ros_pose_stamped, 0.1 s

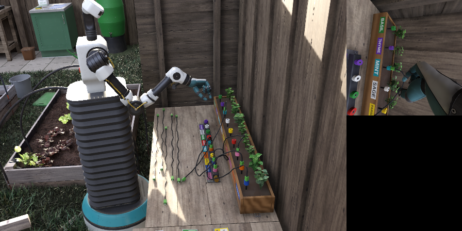R 595 -318 224, 41 -62 -67, 85 53 3, 11, tips 15 28 124, 15 65 125, 6 44 74, -10 40 65, -22 39 59. Base. Camera 118 -2049 1066, 14 87 -47, 98 -19 -6
pose: {position: {x: 0.5949, y: -0.3182, z: 0.2243}, orientation: {x: 0.447, y: 0.797, z: -0.183, w: 0.363}}
gripper: {position: 0.0111}
thumb: {thumb_x: 0.0155, thumb_y: 0.0283, thumb_z: 0.1244}
index: {index_x: 0.0150, index_y: 0.0652, index_z: 0.1251}
middle: {middle_x: 0.0065, middle_y: 0.0435, middle_z: 0.0738}
ring: {ring_x: -0.0097, ring_y: 0.0402, ring_z: 0.0655}
little: {little_x: -0.0216, little_y: 0.0391, little_z: 0.0591}
base: {forward: 0.0000, left: 0.0000, turn_left: 0.000}

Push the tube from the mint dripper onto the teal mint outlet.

pose: {position: {x: 0.5663, y: -0.3681, z: 0.2227}, orientation: {x: 0.518, y: 0.761, z: -0.199, w: 0.337}}
gripper: {position: 0.0110}
thumb: {thumb_x: 0.0157, thumb_y: 0.0280, thumb_z: 0.1244}
index: {index_x: 0.0145, index_y: 0.0661, index_z: 0.1249}
middle: {middle_x: 0.0063, middle_y: 0.0439, middle_z: 0.0732}
ring: {ring_x: -0.0097, ring_y: 0.0403, ring_z: 0.0651}
little: {little_x: -0.0211, little_y: 0.0393, little_z: 0.0584}
base: {forward: 0.0000, left: -0.0001, turn_left: 0.000}
